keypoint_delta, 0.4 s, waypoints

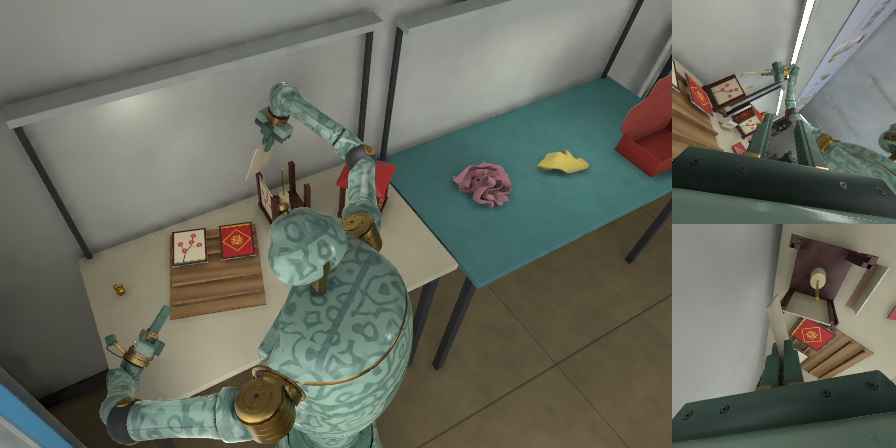R -190 1125 1264, -33 94 2, 78 28 -57, 3. L -427 1251 731, 45 -38 81, 35 -76 -55, 30. Base. Camera 1445, 2 77 64, 100 -3 0

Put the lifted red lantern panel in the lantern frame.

R486499537575519503559507497 L500500500499500500499500499 B500500500
